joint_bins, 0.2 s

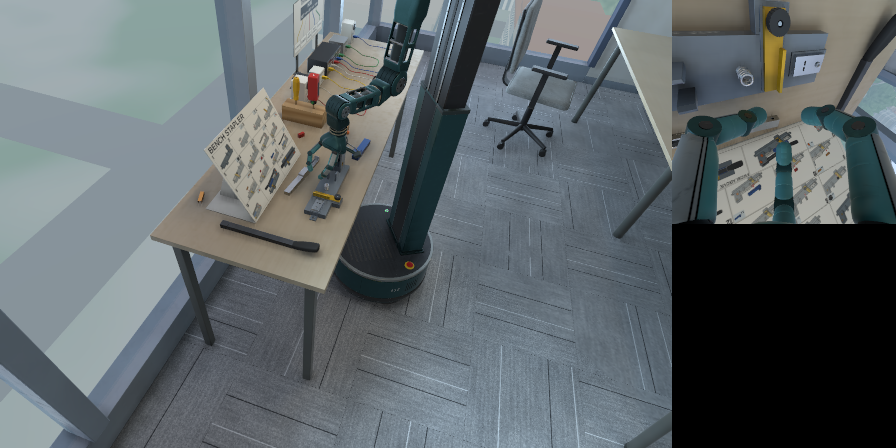R joints -33 1 94 -1 -102 1, 397 197 109, 47 27 -84, 71 44 54, 43, tips 0 -30 152, 26 15 152, -26 15 153. Torso joints 838. Base. Camera 635 1296 1024, -19 -66 -72, -98 21 7

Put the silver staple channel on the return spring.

124 128 128 97 133 88 74 128 128 128 128 128 128 128 128 128 128 128 128 128
